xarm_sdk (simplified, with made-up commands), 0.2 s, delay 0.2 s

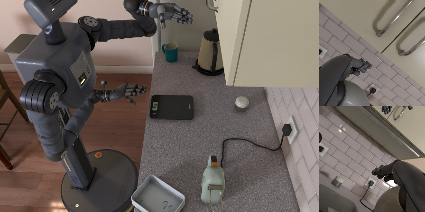R 318 104 98, 86 12 -50, 50 6 87, 96, tips 15 -12 123, 21 104 125, 4 106 126, -13 107 121, -28 103 103. L 496 149 486, 61 -77 -19, -79 -61 -5, 96, tips 15 12 123, 21 -106 124, 4 -106 125, -13 -107 122, -28 -104 102. Camera 641 -809 1014, -16 68 -72, 98 20 -4
right.set_servo_cartesian([318.2, 104.3, 98.2, 119.9, -0.2, 97.7])
right.set_gripper_position(850)
right.move_thumb(15.5, -12.2, 123.0)
right.move_index(21.4, 104.4, 124.7)
right.move_middle(3.6, 106.3, 125.8)
right.move_ring(-12.6, 106.7, 121.5)
right.move_little(-28.2, 103.5, 102.8)
left.set_servo_cartesian([496.4, 148.8, 485.8, -165.1, -78.6, -66.8])
left.set_gripper_position(850)
left.move_thumb(15.0, 12.0, 123.1)
left.move_index(21.1, -105.6, 124.2)
left.move_middle(4.0, -106.2, 125.3)
left.move_ring(-12.6, -106.9, 121.5)
left.move_little(-28.2, -104.4, 102.2)

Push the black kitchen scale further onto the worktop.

right.set_servo_cartesian([319.1, 104.9, 97.1, 120.0, -0.2, 97.7])
right.move_thumb(15.3, -12.3, 123.2)
right.move_index(21.4, 106.3, 124.7)
right.move_middle(3.7, 106.4, 125.7)
right.move_ring(-12.5, 106.5, 122.0)
right.move_little(-28.2, 104.5, 101.8)
left.set_servo_cartesian([496.5, 148.9, 485.8, -165.1, -78.6, -66.8])
